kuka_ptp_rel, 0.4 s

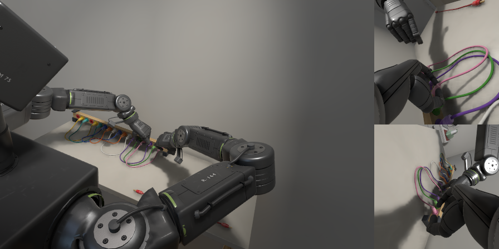R joints 101 37 -117 93 108 -22 -54, 597 -72 77, 49 3 -87, 0 100 3, 10, tips 15 23 91, 14 56 92, 6 36 62, -8 34 55, -18 32 50. L joints 85 22 -100 57 126 -51 -76, 637 53 35, 21 -3 -98, 4 100 -2, 2, tips 14 -28 91, 16 -47 91, 5 -38 55, -8 -35 49, -18 -35 45. Torso joints 639. Base. Camera -112 -333 647, 84 23 -50, 35 -92 16

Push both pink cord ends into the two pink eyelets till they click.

R: PTP_REL {A1 -0.03, A2 -0.03, A3 0.02, A4 -0.05, A5 0.03, A6 -0.02, A7 -0.04}
R: GRIP(10.4)
L: PTP_REL {A1 -0.05, A2 -0.11, A3 0.11, A4 -0.24, A5 0.00, A6 -0.13, A7 -0.09}
L: GRIP(0.0)
